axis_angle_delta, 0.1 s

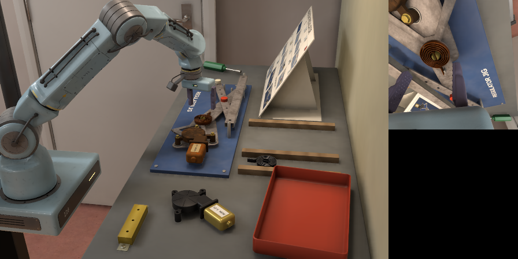R 449 408 90, 0 -1 -100, -96 29 0, 72. Base. Camera 768 -1007 727, -19 87 -46, 98 20 -4

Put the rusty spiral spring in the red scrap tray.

position: 0.0 0.0 -1.4; rotation: 0.27 -0.08 -0.96 0.1
